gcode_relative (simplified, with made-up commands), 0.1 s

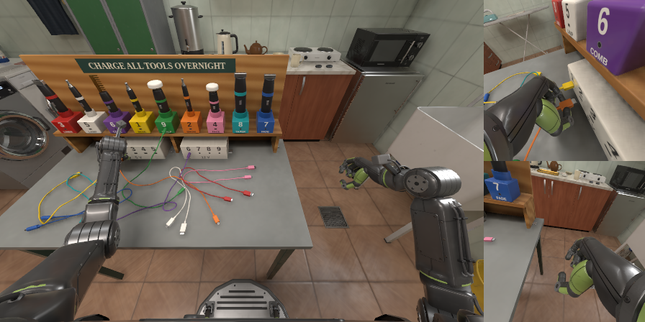R 448 -338 114, 17 42 -89, 96 -28 5, 17, tips 17 25 107, 17 69 107, 6 44 74, -10 40 66, -21 39 60. L 611 539 34, 43 3 -90, 0 -100 -3, 6, tips 20 -31 107, 18 -59 109, 7 -46 61, -10 -43 55, -23 -43 51. Base. Head 0 46. Camera 103 0 556, 69 0 -72, 0 -100 0

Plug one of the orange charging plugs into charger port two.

T1 G91 G1 X0.0 Y0.0 Z0.0 A0.0 B0.0 C0.0 S17.3
T2 G91 G1 X5.0 Y0.8 Z0.7 A0.0 B0.1 C-1.0 S0.0
